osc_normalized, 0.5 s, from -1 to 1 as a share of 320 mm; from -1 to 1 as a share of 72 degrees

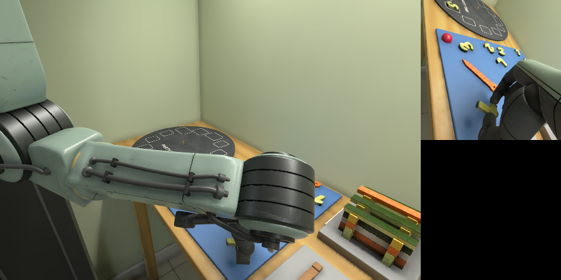R 379 118 897, 0 2 -100, -19 98 2, 8, tips 22 36 128, 24 74 130, 8 53 81, -14 50 72. Base. Camera 415 -185 1270, -28 85 -44, 95 32 0

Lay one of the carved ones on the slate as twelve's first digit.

[-0.024, 0.056, 0.027, 0.000, -0.004, 0.021, 0.90, 0.000, 0.004, -0.001, 0.000, 0.000, 0.000, 0.000, 0.000, 0.000, 0.000, 0.000, 0.000, 0.000, 0.000, 0.000]
